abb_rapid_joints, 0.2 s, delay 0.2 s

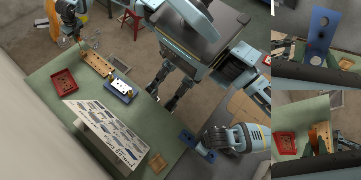R joints 104 83 -70 102 -89 100 -75, 422 -508 177, -1 0 -100, -100 -8 1, 15. L joints 128 84 -113 129 -95 81 -38, 359 387 84, 1 0 -100, 99 11 1, 56. Torso joints 424. Base. Camera 690 226 938, -34 -29 -89, -72 70 4
T_ROB_R: MoveAbsJ [104.3,83.2,-70.3,102.3,-89.0,99.7,-75.4], vmax, fine, tool0;
T_ROB_R: g_MoveTo 15.2;
T_ROB_L: MoveAbsJ [128.1,84.2,-112.9,129.2,-95.4,81.3,-38.3], vmax, fine, tool0;
T_ROB_L: g_MoveTo 56.0;
Set_torso [424.1];
Set_base [0.0,0.0,0.0];

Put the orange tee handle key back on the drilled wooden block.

T_ROB_R: MoveAbsJ [102.0,83.9,-71.4,103.2,-89.9,96.1,-74.6], vmax, fine, tool0;
T_ROB_R: g_MoveTo 0.2;
T_ROB_L: MoveAbsJ [128.9,84.4,-112.1,129.7,-94.5,82.5,-38.2], vmax, fine, tool0;
T_ROB_L: g_MoveTo 45.9;
Set_base [0.1,0.0,0.0];
